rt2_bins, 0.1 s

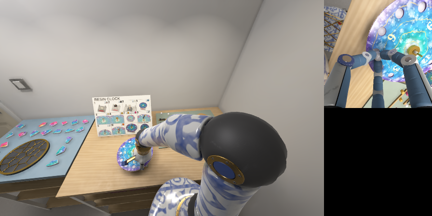R 308 228 99, 10 18 -98, 99 2 11, 10, tips 0 -12 146, 11 7 146, -12 7 146. Base. Camera 25 142 705, 77 -8 -64, -10 -99 0

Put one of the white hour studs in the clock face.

0 128 128 125 128 128 128 255 128 128 128 128 128 128 128 128 128 128 128 128
